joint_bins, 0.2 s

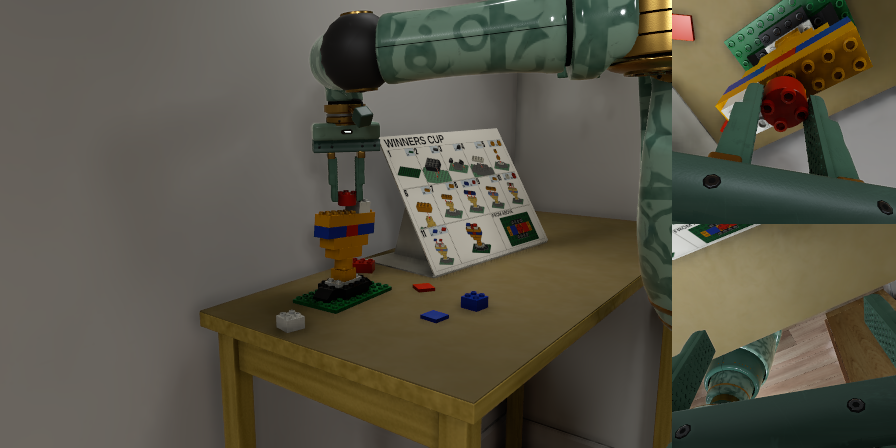R joints 120 46 -92 69 -134 140 151, 542 -362 1189, 0 0 -100, 0 -100 0, 110. L joints 93 40 -87 78 122 -109 43, 567 260 981, 0 -1 -100, 51 86 -1, 31. Torso joints 331. Base. Camera -269 876 1134, 80 -57 -19, -58 -81 -2

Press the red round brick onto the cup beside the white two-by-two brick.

128 128 128 128 128 128 128 255 129 126 126 128 125 127 131 49 128 128 128 128
